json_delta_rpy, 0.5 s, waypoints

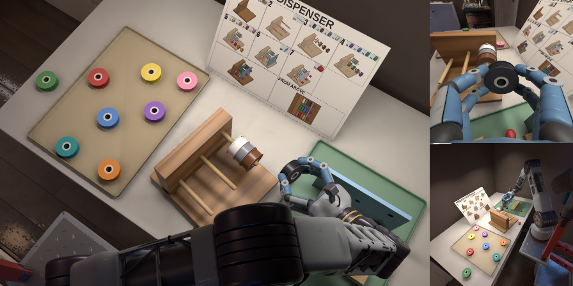R 764 -211 163, 28 88 -37, 96 -29 5, 40, tips 19 -28 146, 18 29 146, -18 28 146, -18 -29 146. Base. Camera 414 -245 1124, 30 22 -93, 57 -82 -1

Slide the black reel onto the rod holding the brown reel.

{"arm": {"position": {"x": -27.6, "y": 1.8, "z": -42.5}, "rotation": {"roll": 8.8, "pitch": -10.0, "yaw": 6.5}, "grip": 0.21, "thumb": {"thumb_x": -0.4, "thumb_y": 13.4, "thumb_z": -3.6}, "index": {"index_x": 0.0, "index_y": -19.0, "index_z": -5.0}, "middle": {"middle_x": 0.0, "middle_y": -18.8, "middle_z": -5.5}, "ring": {"ring_x": 0.0, "ring_y": 18.8, "ring_z": -5.4}}, "base": {"forward": 0.0, "left": 0.1, "turn_left": 0.0}}
